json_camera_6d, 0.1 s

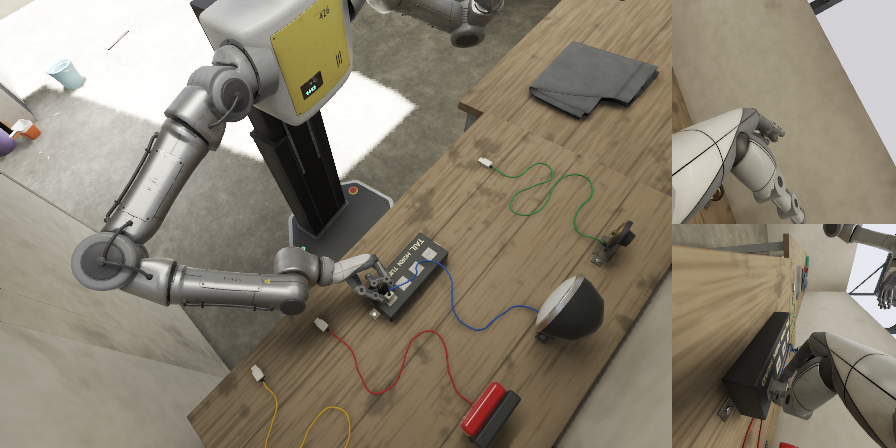R 117 162 833, 70 70 15, 67 -72 19, 4, tips 16 37 133, 17 65 135, 7 49 67, -11 47 60. L 426 -406 587, -2 78 -63, -100 2 5, 104, tips 9 10 133, 25 -112 135, 6 -113 135, -11 -113 131. Camera 1728, -17 -48 -86
{"right": {"position": [0.117, 0.162, 0.833], "rotation": [-0.242, 0.028, 0.970, 0.673, -0.716, 0.188], "gripper": 0.004, "thumb": [0.016, 0.037, 0.133], "index": [0.017, 0.065, 0.135], "middle": [0.007, 0.049, 0.067], "ring": [-0.011, 0.047, 0.060]}, "left": {"position": [0.426, -0.406, 0.587], "rotation": [-0.052, -0.626, -0.778, -0.998, 0.016, 0.054], "gripper": 0.104, "thumb": [0.009, 0.010, 0.133], "index": [0.025, -0.112, 0.135], "middle": [0.006, -0.113, 0.135], "ring": [-0.011, -0.113, 0.131]}}

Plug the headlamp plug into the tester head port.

{"right": {"position": [0.119, 0.165, 0.839], "rotation": [-0.244, 0.023, 0.970, 0.672, -0.716, 0.186], "gripper": 0.000, "thumb": [0.021, 0.080, 0.108], "index": [0.027, 0.020, 0.106], "middle": [0.007, 0.049, 0.067], "ring": [-0.011, 0.047, 0.060]}, "left": {"position": [0.427, -0.405, 0.587], "rotation": [-0.052, -0.626, -0.778, -0.998, 0.016, 0.054], "gripper": 0.104, "thumb": [0.009, 0.010, 0.133], "index": [0.025, -0.112, 0.135], "middle": [0.006, -0.113, 0.135], "ring": [-0.011, -0.113, 0.131]}}
